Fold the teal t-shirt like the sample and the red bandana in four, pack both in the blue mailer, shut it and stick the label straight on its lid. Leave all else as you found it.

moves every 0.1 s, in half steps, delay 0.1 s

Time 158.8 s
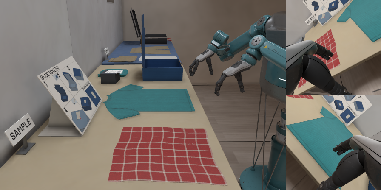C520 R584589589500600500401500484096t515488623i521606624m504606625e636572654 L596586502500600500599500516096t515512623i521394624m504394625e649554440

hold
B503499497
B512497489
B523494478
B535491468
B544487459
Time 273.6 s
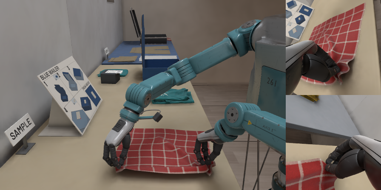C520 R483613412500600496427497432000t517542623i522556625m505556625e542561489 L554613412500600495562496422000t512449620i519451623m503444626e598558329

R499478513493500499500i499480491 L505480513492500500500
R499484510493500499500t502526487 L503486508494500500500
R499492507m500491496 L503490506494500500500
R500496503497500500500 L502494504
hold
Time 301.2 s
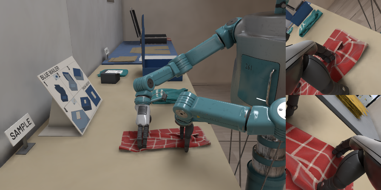C520 R503621459500600500486500401080t515500625i521596625m505596625e547566540 L542621454500600500493500400076t515497624i521408626m504405625e597569393

R500504506t500492499i500507499m500505500 L502504507t500505500i500494499m500492500
R500504506t500494499 L502504507t500504500i500497500
R502504507t500493499i500507499m500505500 L502504507t500505500i500497500m501493500
R502504507 L502504507
R500504506t500494499i500505499m499505500 L502504507t500505500i500496500m501494500
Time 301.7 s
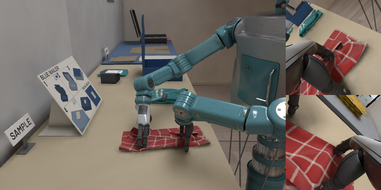C520 R503621461500600500486500401096t515491624i521603625m505602625e547566541 L542621455500600500493500400089t515504624i521402625m504398625e597569394

R500504506 L502504507m500495500
R499504507t500499500i500504499m499505500 L502504507t500504500i500496500m500494500
R499504507t500502501 L502504507
R500504506t500501500i500504498m500505500 L500504506t500504499i500497499m500494500
Ri500502499m500503500
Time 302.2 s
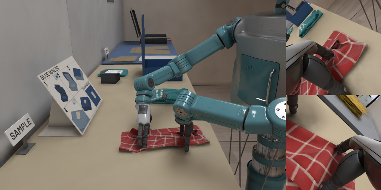C520 R504621462500600500486500401096t515488623i521608623m504608625e547567543 L542621457500600500493500400096t515510624i521397625m505392625e597570395

Lm500497500
Ri500501500m499500500
R500506500i500499500 Lm500501500
Rm499499501
Lm499502500
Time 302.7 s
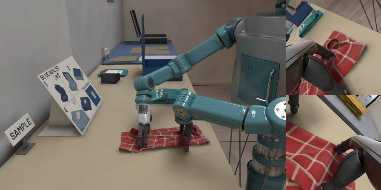C520 R504621462500600499486499401096t515488623i521606624m504609625e547567543 L542621457500600500493500400096t515512623i521397625m504390625e597570395

R499504501m500498501 Lm500502500
Lm500503500
Lm500503500
Rm499497500 Lm500504500
Lm500503501
L500504500m500503501
Rm500497501
hold
Lm501503501
Rm500497501 L500504497
hold
Rm500497501 Lm500503501
hold
Lm500503502
hold
Rm500496500
hold
L501504499
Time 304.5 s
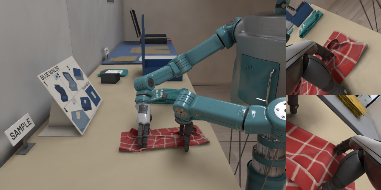C520 R503621462500600499486499401096t515488623i521605624m504606625e547567543 L542621457500600501493501400096t515512623i521396625m504393626e597570395

Rm500498501 Lm501503500
hold
hold
hold
hold
hold
Rm500499501
hold
hold
hold
Rm499499500 Lm500501500
hold
Rm499500500
hold
hold
hold
hold
R500504500
L499504499
Lm501501501
hold
Rm500501500 Lm500501501
hold
hold
hold
hold
Rm501500500
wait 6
Lm499501500
hold
Rm500500501
hold
hold
Rm499500500 L501502496
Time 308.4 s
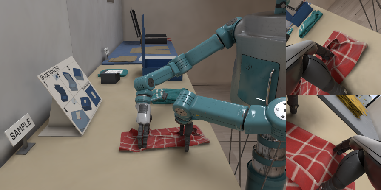C520 R503621462500600499486499401096t515488623i521605624m504607626e547567543 L543621457500600501493500400096t515512623i521396625m504394625e597570395

L501502493
R501506501 L499502489m500501501
L499502486
Rm500499500 L502502483
L502504480m501502501
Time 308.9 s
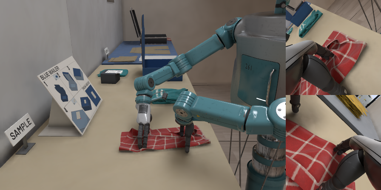C520 R504621462500600499486499401096t515488623i521605624m504607625e547567543 L543621455500600500493500400096t515512623i521396625m503392625e597570394

L502504480
L502504480m501503500
L502504480
L500502479m500504500
L501502482m500504501
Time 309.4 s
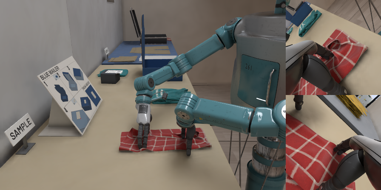C520 R504621462500600499486499401096t515488623i521605624m504607625e547567543 L543621450500600500493500400096t515512623i521396625m504392625e599569391

L501502484
L501502487
Rm501499501 L501502490m501504501
L500504494
hold
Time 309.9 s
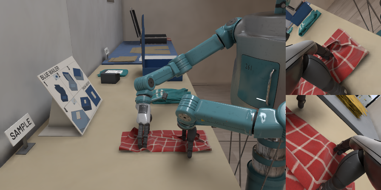C520 R504621462500600499486499401096t515488623i521605624m504607625e547567543 L544621447500600500493500400096t515512623i521396625m504394625e600569390

Rm500498501
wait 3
Lm500503500
hold
hold
Lm499502501
hold
hold
Rm501499500
hold
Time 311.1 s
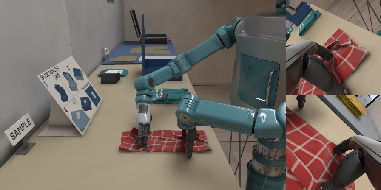C520 R504621462500600499486499401096t515488623i521605624m504607625e547567543 L544621447500600501493501400096t515512623i521396625m504394625e600569390

hold
hold
Rm500498500
Lm500502501
hold
hold
Rm500498501 Lm500501500
hold
hold
hold
Lm499501501
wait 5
Lm500501500
hold
hold
hold
Rm501498501
hold
hold
L500500500496500499500
L500498500493500499500
L500494500489500501500
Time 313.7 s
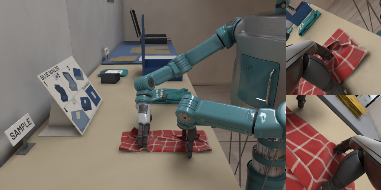C520 R504621462500600499486499401096t515488623i521605624m504606625e547567543 L544621447500600500493500400096t515512623i521396625m504394625e600569390

L499490501486500501500
L499490501484498499500
L499492504484498499500
L499494507489500501500m500499500
L501498514
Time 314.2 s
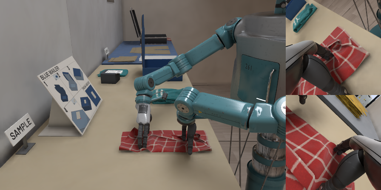C520 R503621462500600499486499401096t515488623i521605624m504606625e547567543 L543619447500599488494488401096t515512623i521396625m504394626e597566390

Rm500498500 L501500525
L500502535
L501502544
Rm500499501 L501502544
L502502542
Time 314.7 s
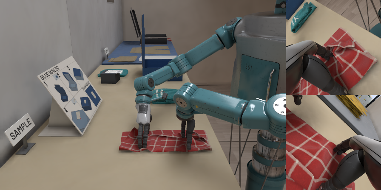C520 R503621462500600499486499401096t515488623i521605624m504606625e547567543 L544618454500599486493486401096t515512623i521396625m504394626e595567394

L500500538
L502500537
L502502537
L502502534
L502500534
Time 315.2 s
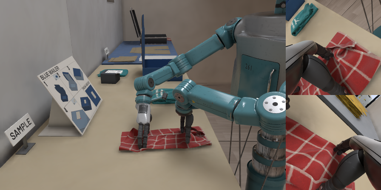C520 R504621462500600499486499401096t515488623i521605624m504606626e547567544 L544618464500599486493486401096t515512623i521396625m504394626e592568401

L500500533m500499499
L499502528
L500502521
Rm499498500 L501500514m501498500
hold
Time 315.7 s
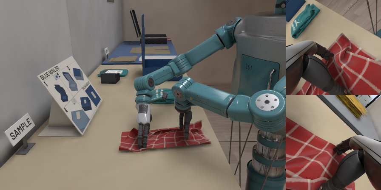C520 R504621462500600499486499401096t515488623i521605624m504606626e547567544 L544619472500599486493486401096t515512623i521396625m504395625e590568406

hold
Ri500501500
Lm500498500
hold
Lm500497500
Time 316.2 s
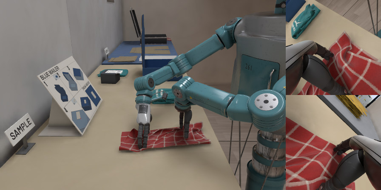C520 R504621462500600499486499401096t515488623i521606624m504606625e547567543 L544618473500599486493486401096t515512623i521396625m504394625e590568406

Rm500498500
R499504501i500501499m500498501
hold
Ri500500499
Ri500499500
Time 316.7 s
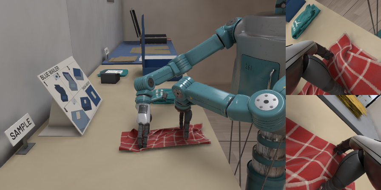C520 R504621462500600499486499401096t515488623i521605624m504606625e547567543 L544618473500599486493486401096t515512623i521396625m504393625e590568406

Ri500497501
Ri500498501
Ri500500501m500499500
Ri500502500
Ri500503499
hold
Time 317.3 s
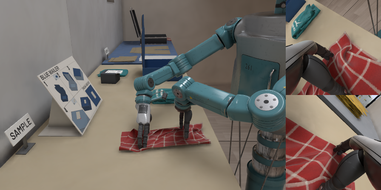C520 R503621462500600499486499401096t515488623i521604625m504606625e547567543 L544618473500599486493486401096t515512623i521396625m504393625e590568406

Rm500499501 Lm501499499
hold
Ri500504499
hold
Lm500499500
hold
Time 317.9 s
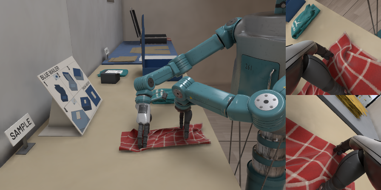C520 R503621462500600499486499401096t515488623i521605624m504606626e547567543 L544618473500599486493486401096t515512623i521396625m505393625e590568406

Lm500499501
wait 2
Ri500502499
L500502500
Rm500499500
hold
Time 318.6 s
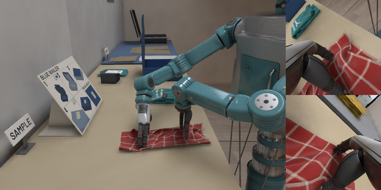C520 R503621462500600499486499401096t515488623i521605624m504606626e547567543 L544618473500599486493486401096t515512623i521396625m504394626e590568406

Ri501501500
hold
Rm499499500
Ri500501499
Lm500499499
hold
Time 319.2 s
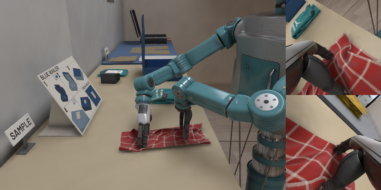C520 R503621462500600499486499401096t515488623i522606624m504607625e547567543 L544618473500599486493486401096t515512623i521396625m504394626e590568406

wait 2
Ri500499500m500498501 Lm500499500
Ri500497501
Ri500495501
Ri500493502
Ri500493502
Ri500501501m499499501
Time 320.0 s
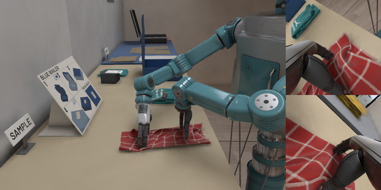C520 R503621462500600499486499401096t515488623i521601625m504606625e547567543 L544618473500599486493486401096t515512623i521396625m504393625e590568406

Ri500506499 Lm500499501
Ri500507498
hold
hold
hold
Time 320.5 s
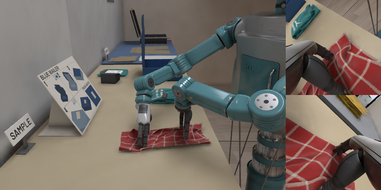C520 R504621462500600499486499401096t515488623i521602625m504606626e547567543 L544618473500599486493486401096t515512623i521396625m504394626e590568406

Rm500499500
hold
Lm500499499
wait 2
Rt500501501i500503499m500498500
R501502501t500503501i500502499m500496500
R501498501m500495500 L500502500503500500500
R499494501t500504501i500500499 L499504499
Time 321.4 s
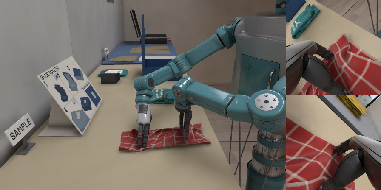C520 R504621462500600499486499401096t515489623i521601626m504605625e547567543 L544618473500599486493486401096t515512623i521396625m504394625e590568406

R497490500t500506501m500499500 L499504499503500500500
R500488500t500512502i500499500m500498500 L499504499506500500500
R500488500t500519503i500494502m500495501 L500504497506500500500
R500488500t500526502i500488502m500491501 L500504497506500500500
R500486500t501528499i500486501m500490500 L500504500504502501500m500500501
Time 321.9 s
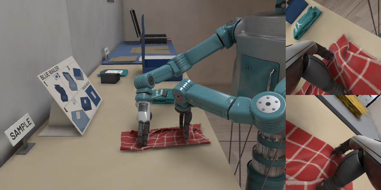C520 R504619463500600500486500401082t516501626i521595627m504600625e546566544 L544619473500600491493491401096t515512623i521396625m504393625e591570405

R500488500t500490497i500508497m500498499 L500504500503500500500
Rt499480498i500511497
Ri500511497 L500502500500500500500
Ri500502499
hold
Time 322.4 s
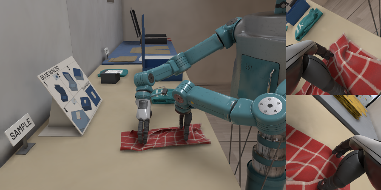C520 R504617463500600500486500401079t515501625i521596626m504595625e546565544 L544619473500600494493494400096t515512623i521396625m504393626e592570405

R500498500 L500500500500500500500
R497492497497500500500m500501500
R494486495494498500500
R491480492490498502500
R490478488487496502500
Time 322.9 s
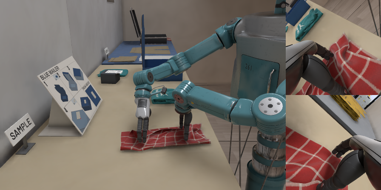C520 R503615462500600497487497401083t515498625i521596626m504596625e546565544 L544619473500600494493494400096t515512623i521396625m504393626e592570405

R488480484486496501500 Lm500500499
R486486477486496501500
R486494471489498501500
R484502464
R485512462
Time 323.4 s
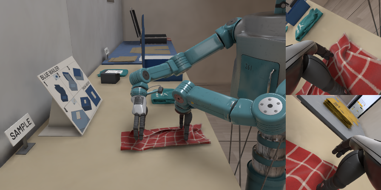C520 R499611455500599486489486402083t515498625i521596626m504596625e546565541 L544619473500600494493494400096t515512623i521396625m504394625e592570405

R487518467
R490526478
R495530490
R500528500
R499520507
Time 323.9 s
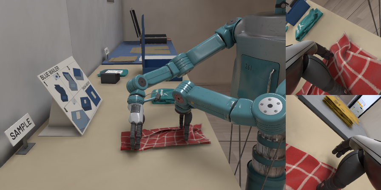C520 R497617449500599486489486402083t515498625i521596626m504596625e546564530 L544619473500600494493494400096t515512623i521396625m504394625e592570405

R498510520
R499504534
R499500545
R499500548
R498500547
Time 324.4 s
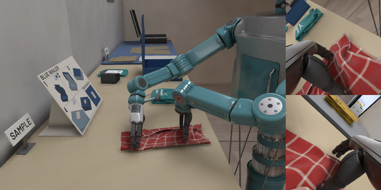C520 R497619457499599486489486402083t515498625i521596626m504596625e547566536 L544619473500600494493494400096t515512623i521396625m504394625e592570405

R499502545
R499500543
R499500540
R499500540
R499500540
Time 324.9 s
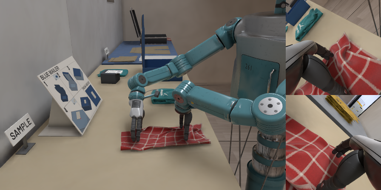C520 R496619468499599486489486402083t515498625i521596626m504596625e548568547 L544619473500600494493494400096t515512623i521396625m504394625e592570405

R499502540
R498502538e501496531
R497500533
R499498528
R500500521
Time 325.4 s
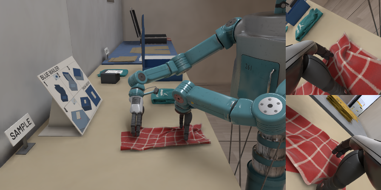C520 R496619478499599486489486402083t515498625i521596626m504596625e549568555 L544619473500600494493494400096t515512623i521396625m504394625e592570405

R499500516
hold
hold
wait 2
R500498500m500499500 L500498500
R500494500t501503500i500498500m500498500 L500494500
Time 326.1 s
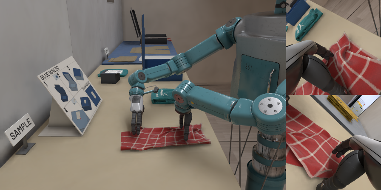C520 R496619481499599486489486402083t515498625i521596626m504596625e549568558 L544619473500600494493494400096t515512623i521396625m504394625e592570405

R499488501503500500500t501510501i500494501m500496500 L500488500
R499484501t500503500i500496500m500496500 L500484500
R500482500503500500500t500501500i500499500m500499500 L500482500503500500500
R500482500503500500500t500507500i500495500m500497500 L499482499
R500482500503500500500t500502499i500498499m500496500 L499484499
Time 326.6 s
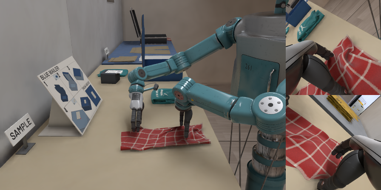C520 R496615481499599488489488401074t515503625i521592626m504592625e549567558 L544616473500600495493495400096t515512623i521396625m504394625e592569404

R500482500504500498500i500497499m500495500 L500484500
R500484500t500501499i500497499m500495500 L501486499
R500486500504498501500t500506500i500496500m500497500 L501490499501500499500
R500488500504500501500t500502500 L501494499503500500500
R500490500503500500500t500504500i500496500m500499500 L500494500
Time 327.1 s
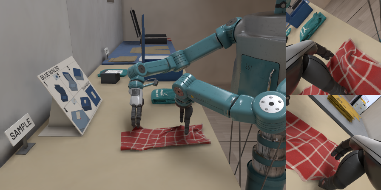C520 R496611481499600491490491401062t515509624i521585625m504586625e547564558 L544612473500600496493496400096t515512623i521396625m504394625e591568403

R500492500504498498500t500512499i500491500m500495500 L503496500503498500500
R499492499504496498500t500505500i500495500 L504498501501496499500
R497492497503496500500t500503500i500496500m500495500 L510502501501494499500
R499494499504494501500t500501500i500497500m500495500 L514500502501494501500
R496496499504494501500t500502500m500495500 L520500502501494501500
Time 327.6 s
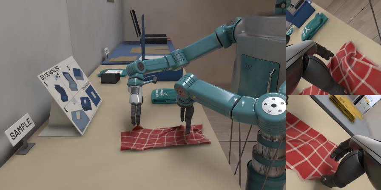C520 R496609481500600495492495400049t515516624i521578625m504581625e546562557 L546612473500600497496497400096t515512623i521396625m504394625e592569402

R493496499503494500500t500503500i500495500m500495500 L523502502503492500500
R492496500504494498500t500503500m500495500 L527504503503492500500
R492496500504494501500t500505500i500496500m500499500 L530504503503494500500
R493496499504494501500t501515498i500491499m500496499 L530504503501494499500
R493498499503496500500t500503500i500497500m500496500 L526504502501494499500
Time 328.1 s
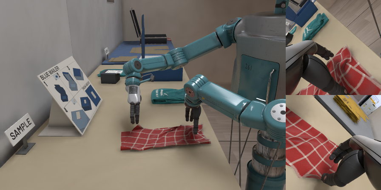C520 R494608481500600498498498400038t515521624i521572625m504574625e544560554 L553612474500600499502499400096t515512623i521396625m504394625e597572398

R494500500503498500500t500502500i500498500m500498500 L519502503
R496500502503498500500t500505499i500496499m500496500 L514502502500498500500
Rt500498500i500501500m500501500
Rt499497501i500502501m500499501 L503502500
hold
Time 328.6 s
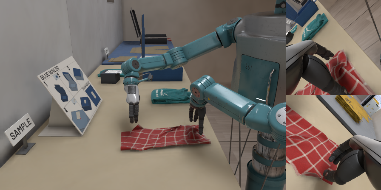C520 R493608481500600500500500400027t516528623i521567624m504571625e543559551 L557613474500600499505499400096t515512623i521396625m504394625e600574396

hold
R508514510499488501500m500499500 L507510501501500501500
R514528521499478501500t500501500i500499500 L513522504
R512536522500474500500 L513528504
R509538514500476500500m500499500 L506526503
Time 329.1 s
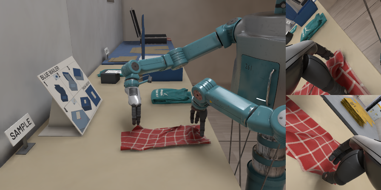C520 R494611484499600500510500401031t515524625i521570626m504570626e544560552 L558616475500600500505500400096t515512623i521396625m504394625e601575396

R503536506499482499500t500505499i500496499m500498499 L503522500
R500532503500488500500t500502500i500499500m500498500 L500518500
R500518500500492500500 L500512500
hold
R500500500
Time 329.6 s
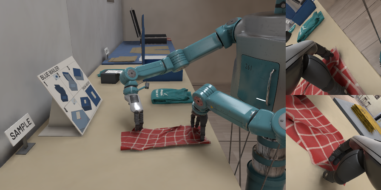C520 R495619485500600499523499403027t515526624i521568626m504568626e544562548 L559621475500600500505500400096t515512623i521396625m504394625e603577396

Rt500502500i500498500m500498500
Rt500504499i500497499m500498499
Rt500502500i500497500m500497500
Rt500503499i500498499m500499499
Rt501509498i500494499m500497499
Rt501500500i500499500m500499500
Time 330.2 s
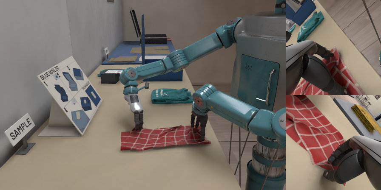C520 R495619485500600499523499403021t515529624i521565625m505565625e544562547 L559621475500600500505500400096t515512623i521396625m504394625e603577396

Rt501506499i500496500m500498500
Rt499497501i501501501m500500501
Rt500502500i500498500m500499500
Rt499498501m500499500
Rt500502499i500497499
Rt501509498i500493498m500496499
Rt500502500i500498500m500496500
